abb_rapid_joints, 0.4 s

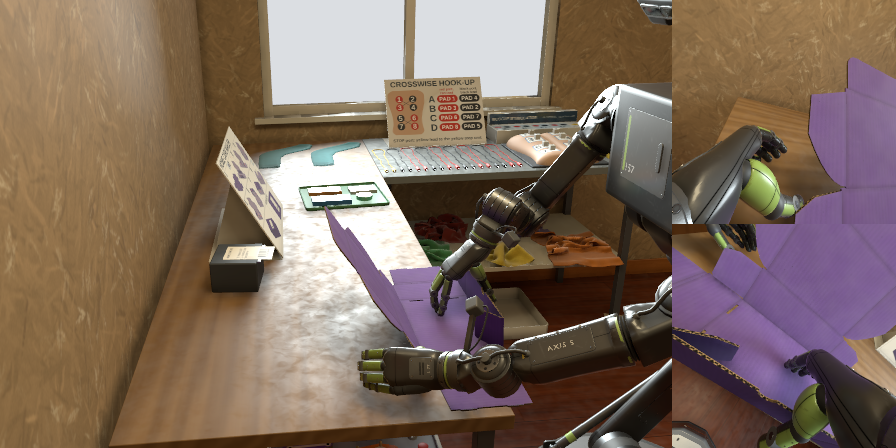R joints 31 15 -51 109 13 -100 53, 423 -42 787, -18 -1 -98, 98 0 -18, 96, tips 17 -10 122, 21 104 125, 4 106 125, -13 107 122, -28 104 102. L joints 54 43 -81 63 12 16 117, 631 182 807, 21 -84 -51, -97 -14 -18, 62, tips 15 -8 124, 21 -85 125, 4 -85 126, -13 -86 122, -27 -88 109. Torso joints 393. Base. Camera 802 1171 1447, -8 -93 -36, -100 9 -2
T_ROB_R: MoveAbsJ [30.9,15.1,-50.6,109.0,12.8,-100.2,53.1], vmax, fine, tool0;
T_ROB_R: g_MoveTo 96.0;
T_ROB_R: Set_thumb [16.9,-9.7,122.2];
T_ROB_R: Set_index [20.9,104.3,124.7];
T_ROB_R: Set_middle [4.0,106.4,124.7];
T_ROB_R: Set_ring [-12.7,106.8,121.6];
T_ROB_R: Set_little [-27.8,104.3,102.1];
T_ROB_L: MoveAbsJ [53.9,42.8,-81.3,63.5,12.0,16.3,117.4], vmax, fine, tool0;
T_ROB_L: g_MoveTo 62.2;
T_ROB_L: Set_thumb [15.1,-8.1,124.3];
T_ROB_L: Set_index [20.7,-85.5,125.2];
T_ROB_L: Set_middle [4.2,-85.2,125.5];
T_ROB_L: Set_ring [-12.5,-86.1,122.0];
T_ROB_L: Set_little [-27.0,-88.1,109.4];
Set_torso [392.6];
Set_base [0.0,0.0,0.0];

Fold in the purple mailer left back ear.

T_ROB_R: MoveAbsJ [30.7,14.7,-50.2,106.7,15.1,-100.1,52.2], vmax, fine, tool0;
T_ROB_R: Set_thumb [17.9,-8.4,122.4];
T_ROB_R: Set_index [20.9,106.0,124.8];
T_ROB_R: Set_middle [6.1,105.1,126.3];
T_ROB_R: Set_ring [-12.6,106.4,121.2];
T_ROB_R: Set_little [-27.8,104.6,102.6];
T_ROB_L: MoveAbsJ [51.6,48.2,-79.5,73.7,13.5,12.8,117.2], vmax, fine, tool0;
T_ROB_L: g_MoveTo 62.9;
T_ROB_L: Set_thumb [14.6,-8.0,124.3];
T_ROB_L: Set_index [20.7,-85.3,125.2];
T_ROB_L: Set_middle [4.2,-85.4,125.5];
T_ROB_L: Set_ring [-12.5,-86.3,122.0];
Set_base [0.2,0.1,0.0];
